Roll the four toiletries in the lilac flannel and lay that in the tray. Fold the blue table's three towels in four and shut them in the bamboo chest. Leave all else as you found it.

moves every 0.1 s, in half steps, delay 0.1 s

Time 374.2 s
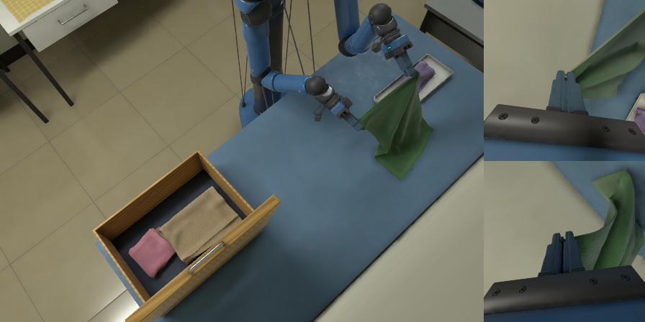C564 R591843446570538440518572567007e498862527 L629800475546548425469587537003e593845549

R485446479487498511500 L508472502497498495500
R483446479487498511500 L508472502497498495500
R485444479487498509500 L508472502497498495500
R486442482487498509500 L510472503497498495500
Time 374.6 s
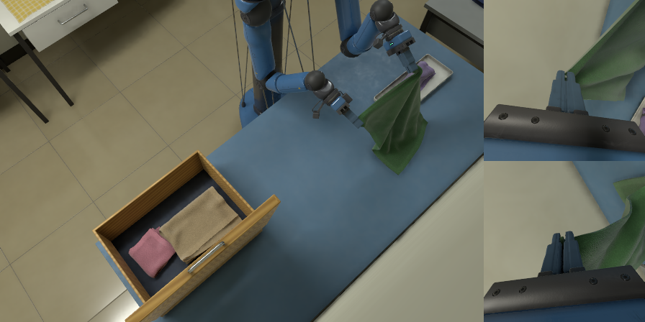C564 R588830442569537438510580559007e504861521 L630795474546546424470588536003e594843546

R488440484489498509500 L508474502497498497500
R490440485487498509500 L508474502497500497500
R492438483487498509500 L508474502497500497500
R492436485487498509500 L508474502497498497500
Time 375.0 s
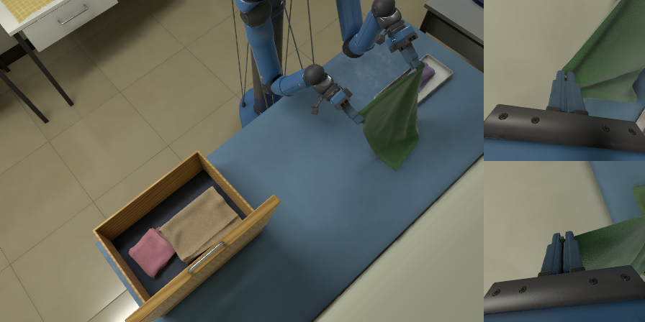C564 R585817439568536436503585552007e511859513 L631790474547544423472590534003e596840543

R492436485487498509500 L508474502
R494438486487498509500 L506476502499498496500
R495436488487498509500 L506476502497498495500
R495434488487498509500 L508474502
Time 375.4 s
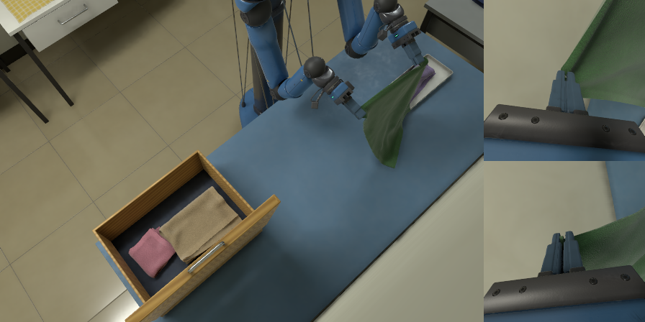C564 R584804436567534435496590543007e519854502 L632785474547542423473591533003e598837540

R496434491487498509500 L508474502497498497500
R496434491487498509500 L508476502
R498432491487498509500 L508476502497498497500
R500432492487498509500 L508476502
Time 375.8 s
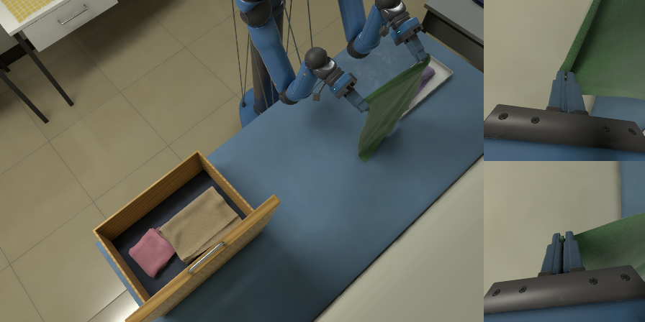C564 R583790434567533433488593534007e528847492 L633780474548539422475592531003e599834537

R502432494487498509500 L508474502499498498500
R502432494490498508500 L508474502497500497500
R504438495493500504500 L510466503497500495500
R505446497498500501500 L512456503495498495500
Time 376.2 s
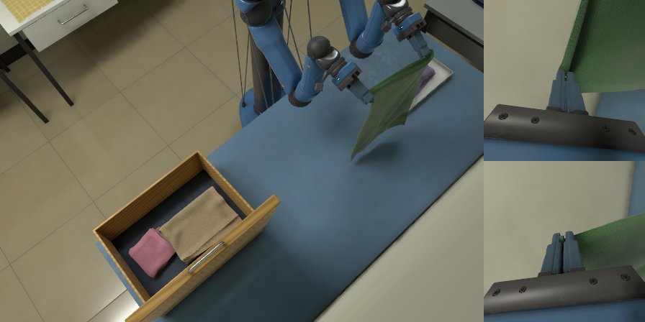C564 R584776433566531432481595525007e537836482 L634774474548537420476593529003e601831534

R505450497 L512454501495498496500
R505450497 L512454501495498496500
R505450497 L512452501495498495500
R505454497 L512456503
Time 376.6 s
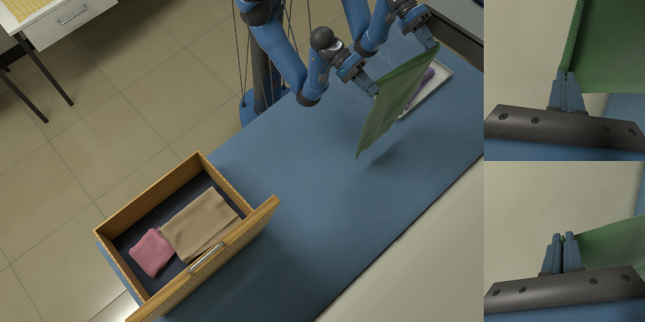C564 R586765432566531432480595524007e544826476 L635765473548533419479594526003e604825530

R502470499 L509472505499498498500
hold
hold
hold
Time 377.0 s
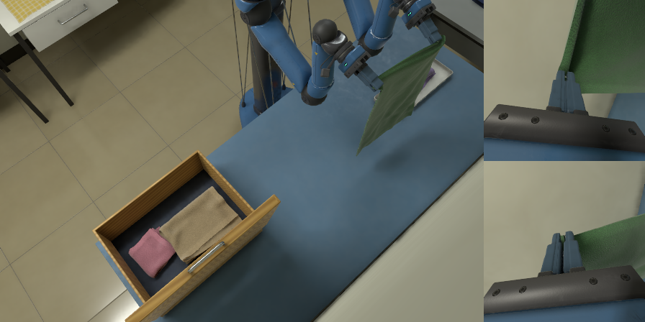C564 R587759432566531432480595524007e547820473 L636758473548531418481595524003e606820528

hold
hold
hold
hold
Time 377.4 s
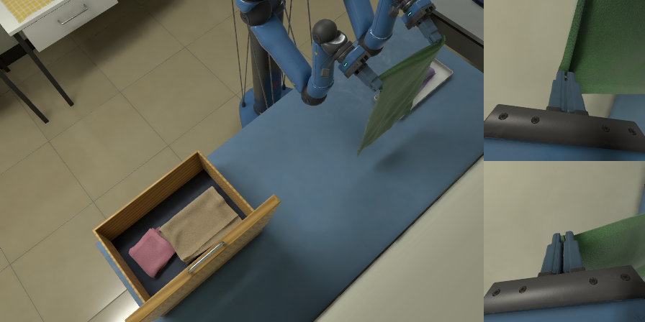C564 R587759432566531432480595524007e547820473 L636758473548530418481595524003e606820528

hold
hold
hold
hold
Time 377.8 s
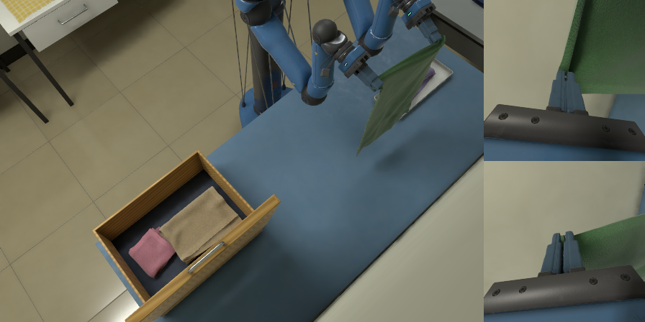C564 R587759432566531432480595524007e547820473 L636758473548530418481595524003e606820528

hold
hold
hold
hold
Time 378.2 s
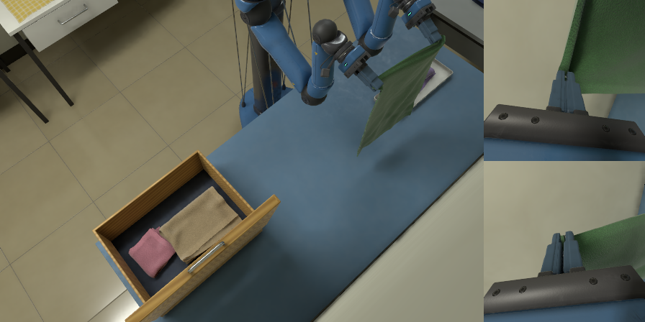C564 R587759432566531432480595524007e547820473 L636758473548530418481595524003e606820528

hold
hold
hold
hold
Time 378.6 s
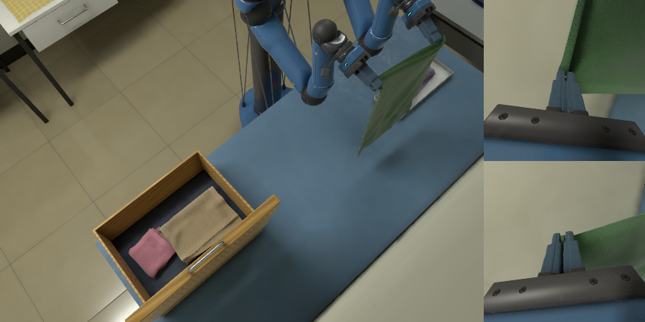C564 R587759432566531432480595524007e547820473 L636758473548530418481595524003e606820528

hold
hold
hold
hold
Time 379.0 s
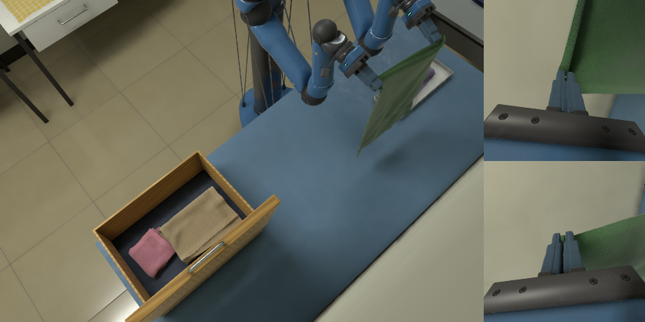C564 R587759432566531432480595524007e547820473 L636758473548530418481595524003e606820528

hold
hold
hold
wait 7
B497496500
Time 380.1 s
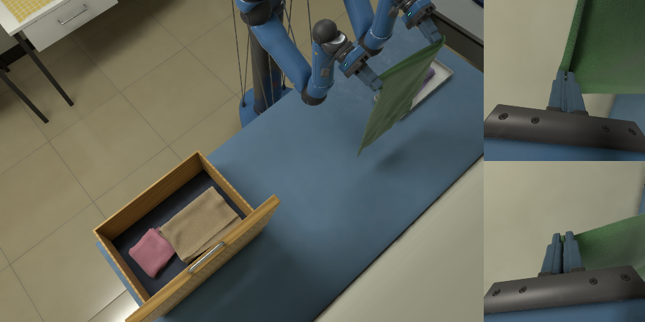C564 R587759432566531432480595524007e547820473 L636758473548530418481595524003e606820528

B492490500
B486482500
B481476499
R484494498 B477471498
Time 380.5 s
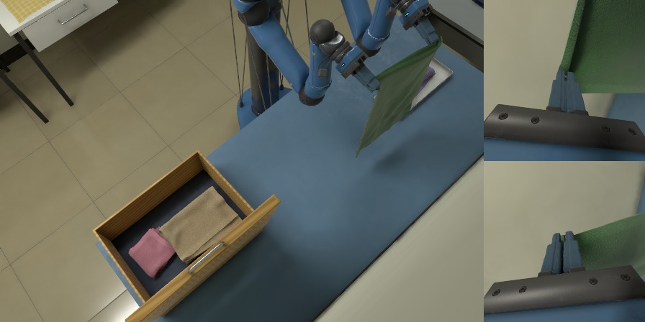C564 R583759432566531432479595524007e542820473 L633759473548531418480595524003e601820527

B474468498
B471464499
B470462499
B469461499
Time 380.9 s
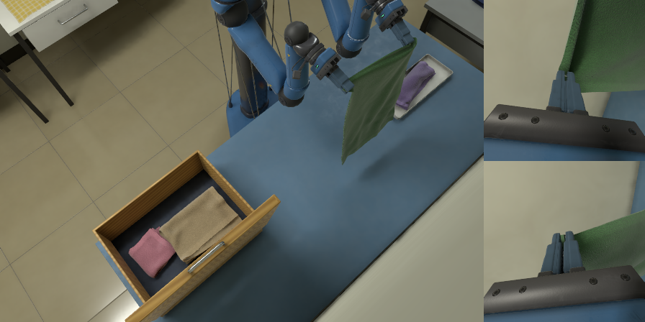C564 R563759431566531431480595524007e523820473 L613758472548530418481595524003e582820527

B468460499
B469461499
B470462498
B472465498
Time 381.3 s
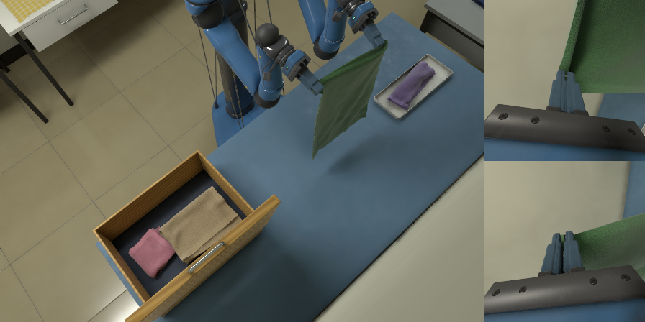C564 R540759431566531431480595524007e501820472 L590758472548530417481595524003e560820526

B475469499
B479474499
B484479499
B488485499
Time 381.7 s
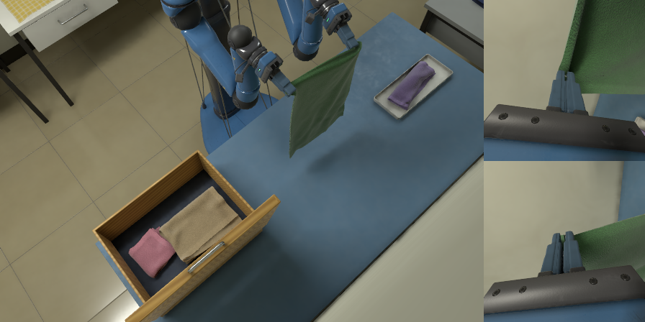C564 R520759430565531431480595524007e482820472 L571758471547530417481595524003e542820525

B493491500
hold
hold
R506500502500500500500 L506502502500500500500
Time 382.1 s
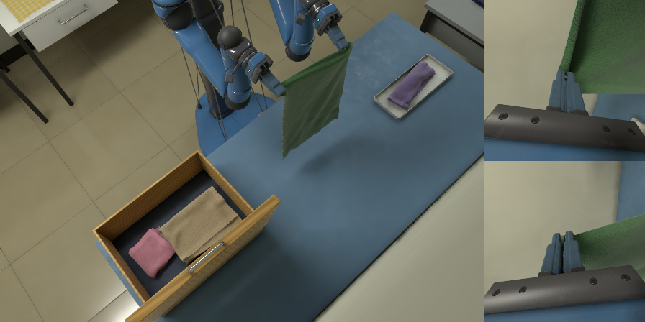C564 R514759430565531431480595524007e476820472 L565758471547530417481595524003e536820525

hold
L499498502
R500496492 L504498495
R518498474 L518500478
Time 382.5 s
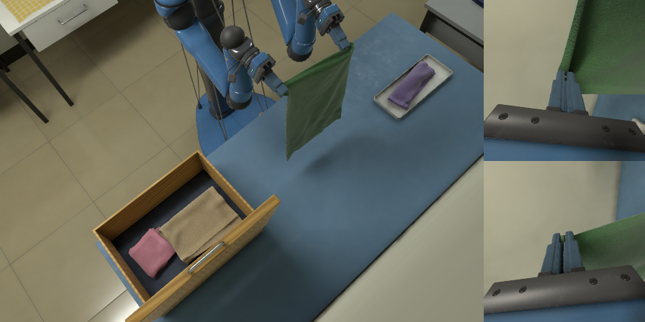C564 R516759430565531431479595523007e477821472 L566758470546530417481595524003e536820525

R534500460 L535502462500496500500
R542500453 L543504456
R542500452 L543506456500496500500
R538500454 L541504457
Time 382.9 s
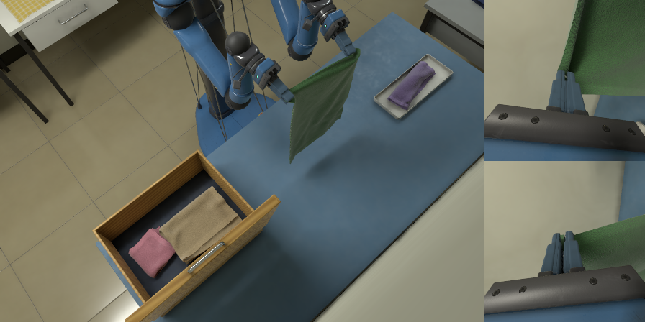C564 R522759423565531431480595524007e476820471 L571758463547531417481595524003e538819525

R535498456501500498500 L538502459500496500500
R536500454 L538502459
R536502452502500501500 L539504457500498500500
R538504452 L541508455502498501500
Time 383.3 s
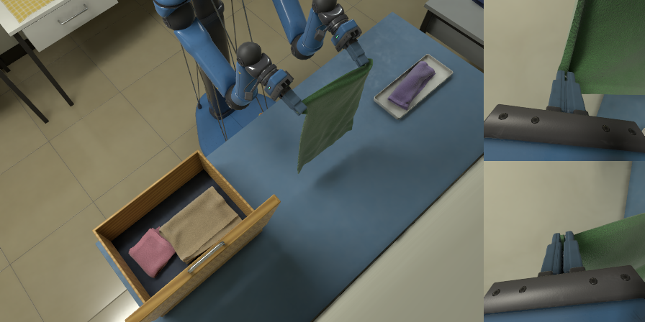C564 R530760413566531432480595524007e477818470 L579759453548531418480595524003e541817525

R540504453502502501500 L543508456504498501500
R537504456504502501500 L541508457
R534504460 L538508461501498502500
R531506463502502501500 L532506465
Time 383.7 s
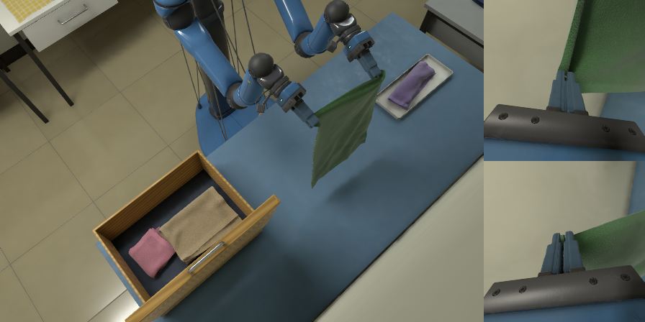C564 R539761403565534432478594526007e478813468 L588761443548533419479594526003e544813524

R528504466 L529506469502500501500
R524504471502500501500 L528508473
R520506474 L525508478502498501500
R517504478 L519508483
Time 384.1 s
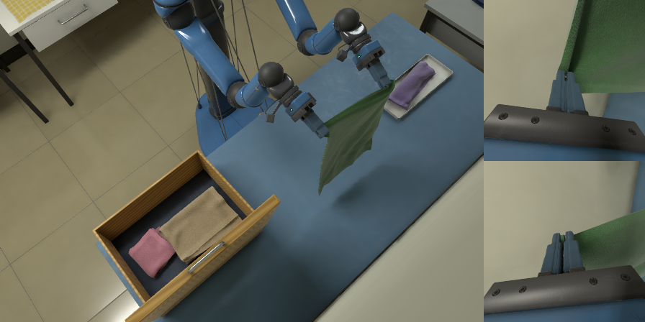C564 R545763395565536433477593528007e479810466 L594762435547535419478594527003e546809523

R513502485 L516506488
R506500493
hold
hold
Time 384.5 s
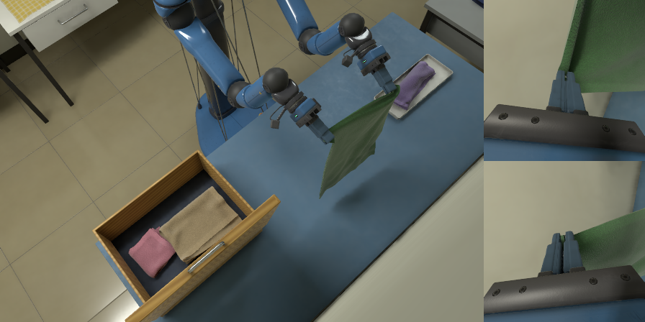C564 R548764391565536433477593528007e480808466 L597764432548535419477593528003e547807522

L501500502
hold
hold
hold
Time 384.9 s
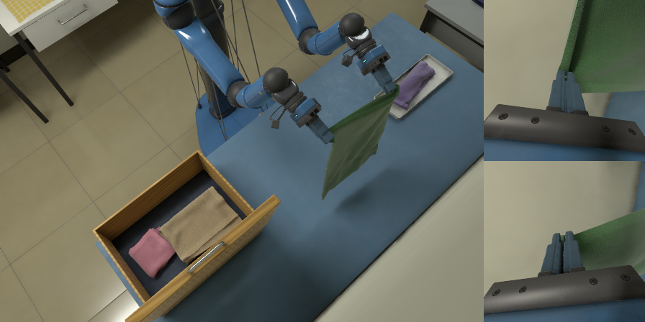C564 R548764392565536433477593528007e480808466 L597764432548535419477593527003e547807522

hold
hold
hold
hold
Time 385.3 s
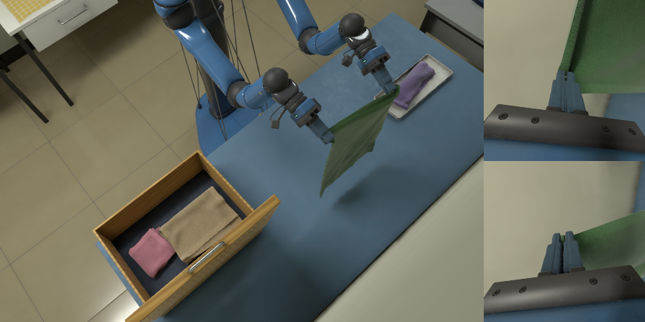C564 R548764392565536433477593528007e480808466 L597764432548535419477593527003e547807522

hold
hold
hold
hold
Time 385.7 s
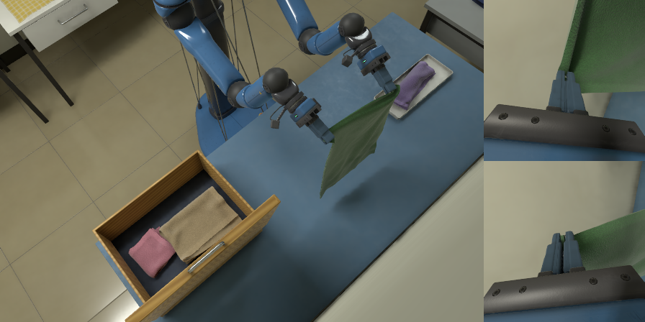C564 R548764392565536433477593528007e480808466 L597764432548535419477593527003e547807522

R500520500503502503500 L502524501503498503500
R500546500505502504500 L502548501505498505500
R493556510505500504500 L493558510505498504500
R481550524503500503500 L482554526505500504500
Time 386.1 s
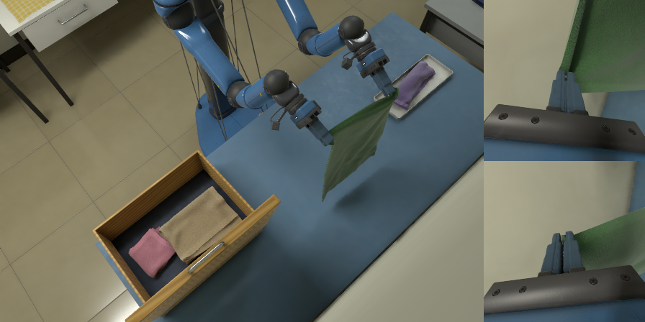C564 R548769392564538433475592530007e479811467 L597768432547537420475593529003e547809523

R467538538 L468540541
R456526552 L458528553
R451518557 L452522559
R451518557 L452522559
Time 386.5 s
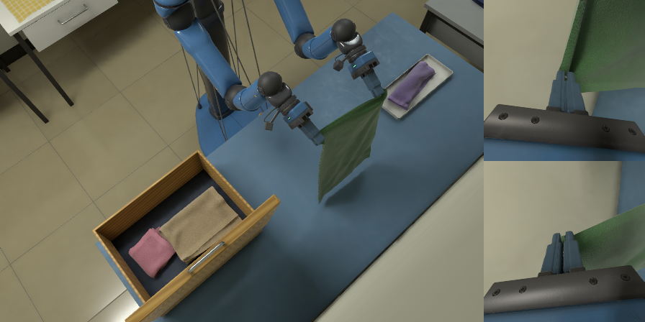C564 R541778399564540434474592531007e475821471 L591777439546539420474592531003e543820528

R451524557 L455528558
R453528558 L454532560
R453528558 L452530559
R451528557502502501500 L452532559
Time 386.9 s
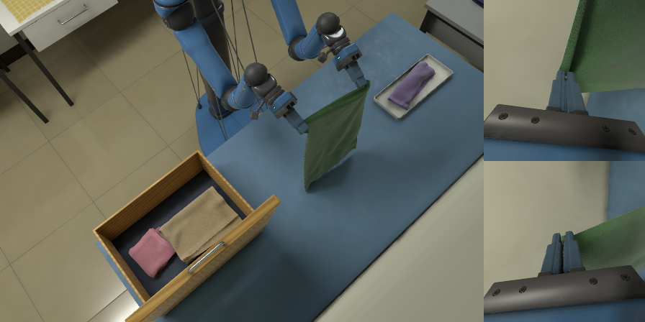C564 R531783412564540434474592530007e470831477 L580783452546539420474592530003e538830534

R457538550505502504500 L458542553506498502500
R463550544507500504500 L464552546507498504500
R467556538509500505500 L470556541509498507500
R467556537509502507500 L470558540509498507500
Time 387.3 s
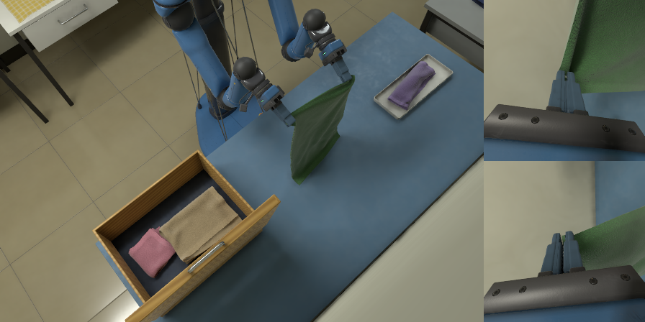C564 R522791423563543435472590533007e465840484 L571791464546542421473591532003e531839541

R467556538509502507500 L468558539509498507500
R467556538509500507500 L468560541510498507500
R467560538509500507500 L467564543510500507500
R467564538510502507500 L468568541512500510500
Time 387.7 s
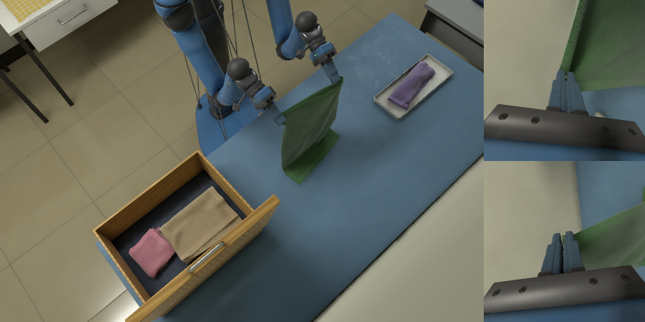C564 R515804431561550438468587538007e458848492 L564804472544548424469587537003e526847550

R467568538512502510500 L468570541512498510500
R467568538512502510500 L468570541512498510500
R466570540512502510500 L468572541512500510500
R466570540512500510500 L467572543514500510500
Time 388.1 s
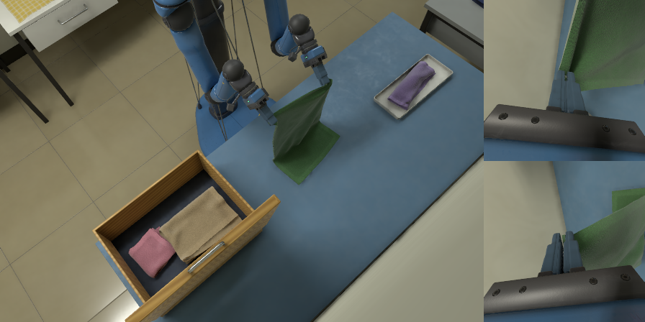C564 R508818440557558442463582544007e449855502 L557818480540556428463582544003e521854561

R466576540514500510500 L467578543514498510500
R465584538514502510500 L468586541516498511500
R465588538513502512500 L466592540515500513500
R469582537513500512500 L468586539515500513500
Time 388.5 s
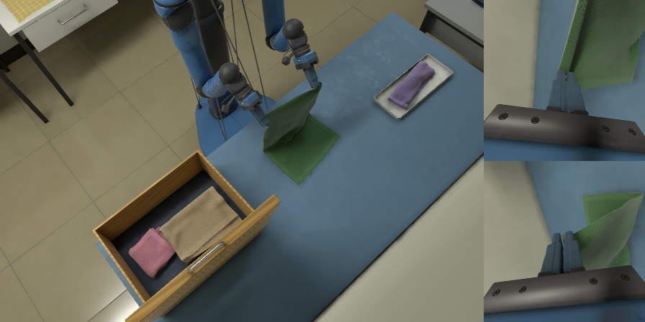C564 R500835449553567447457574551007e438860515 L550835489536566434458575551003e515859575

R481552524510500507500 L482554528510498507500
hold
hold
hold
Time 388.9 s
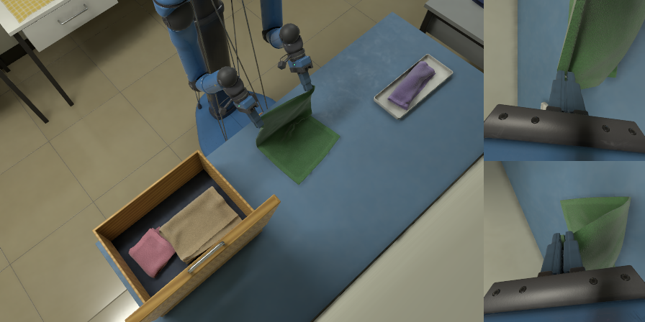C564 R496846454549573452453568556007e431861523 L545846495532571438454569555003e512861585

R499500498500502500500 L499504502502500501500
L499502502
hold
hold
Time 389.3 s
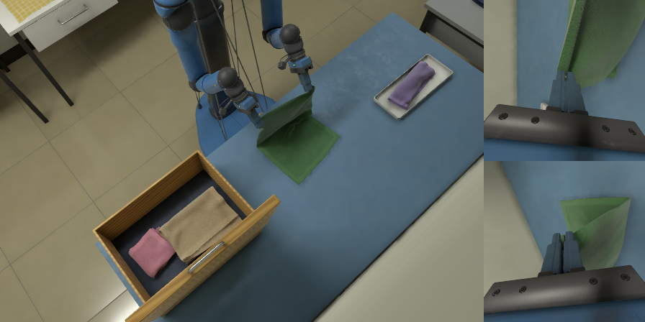C564 R496846454549573452453568556007e431862523 L545846494532572438454569556003e512861585

R516460481493502494500 L514464485495500495500
R529420464487502488500 L529424469489500489500
R535406458485500487500 L536408460487498486500
R535406458485500487500 L538406461485498486500
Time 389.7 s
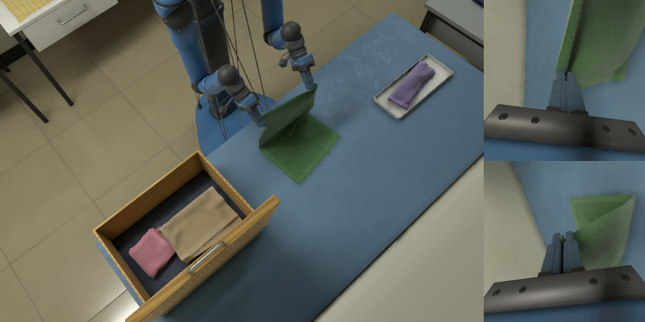C564 R499838451552568448456573553007e436861518 L548838491534567435457573553003e514860578

R535404458485502486500 L535404462485498487500
R534402460483502485500 L535404464485500486500
R532402461483502485500 L535404464483500485500
R531408463485502486500 L532412465485498487500
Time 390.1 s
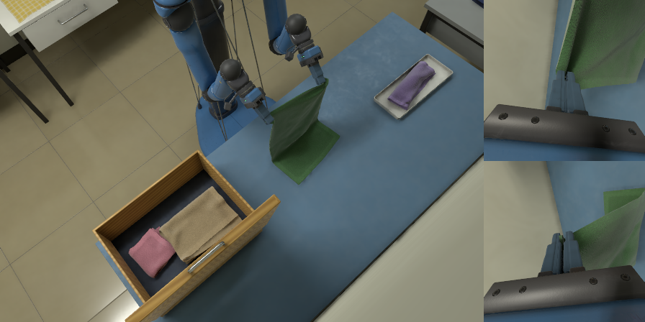C564 R506818441558557441463582543007e448855504 L555818482541556428464582544003e520854562

R519442476490500491500 L520444479490498491500
R507478491 L508480492
hold
R498496501501502498500
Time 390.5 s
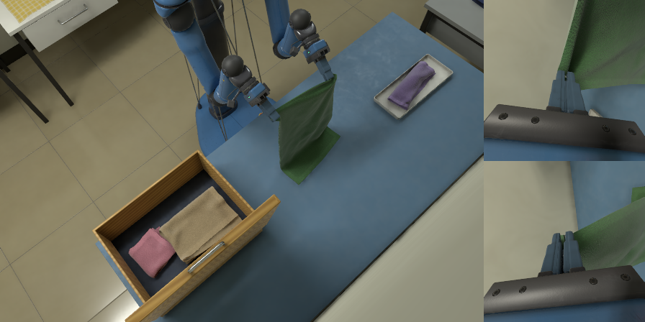C564 R511806436561549438468587537007e455851496 L560805477544548424469587537003e523850554

hold
hold
B494499500
B481499501
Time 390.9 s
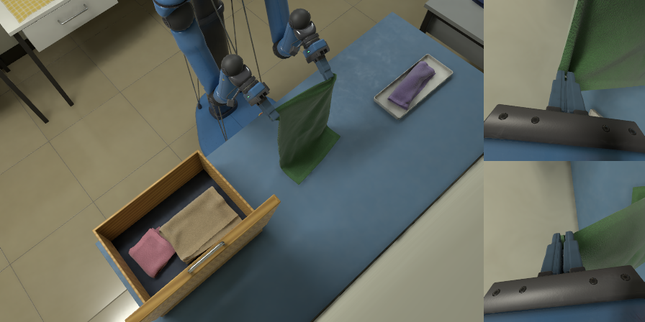C564 R510805437561549437468587537007e455851496 L560805477544548424469588537003e523850554

B466499502
B457500503
R488488513 B457500503
B467500502
